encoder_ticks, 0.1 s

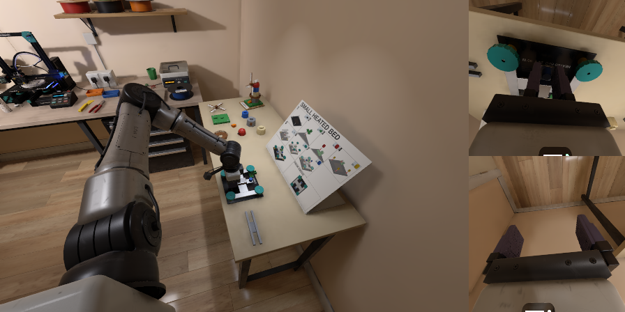R joints 68 38 -78 134 77 -101 92, 351 -121 937, 0 0 -100, -1 100 0, 94. L joints 11 98 -46 116 82 -55 21, 310 528 839, 0 0 -100, 6 100 0, 23. Torso joints 390. Base. Head 73 45. Camera 184 78 1462, 21 68 -70, 96 -29 0
2827,2485,1162,3570,2919,904,3092,94,2171,3164,1526,3363,2977,1423,2284,23,390,0,0,2048,2877,2557

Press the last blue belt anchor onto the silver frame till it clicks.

2827,2484,1162,3569,2919,904,3092,94,2177,3182,1531,3373,2995,1419,2279,23,390,0,0,2048,2877,2557
